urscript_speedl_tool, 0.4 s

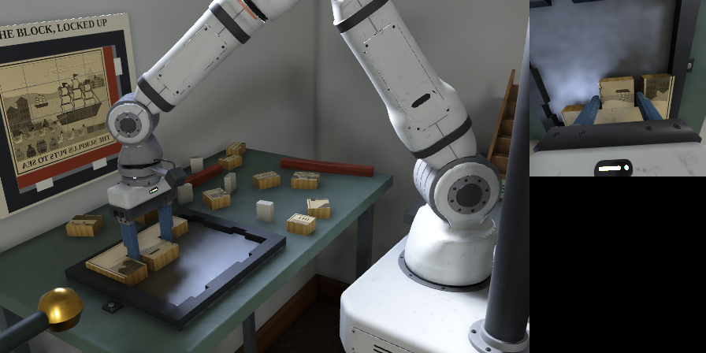R -211 428 780, 0 100 0, -56 0 -83, 67. Base. Camera 461, -1 37 93, 100 4 0

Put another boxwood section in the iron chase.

speedl(in_tool([0.002, -0.001, -0.004, -0.05, -0.01, 0.00]), a=5)
rq_move(111)
set_base([0.000, 0.000, 0.000])
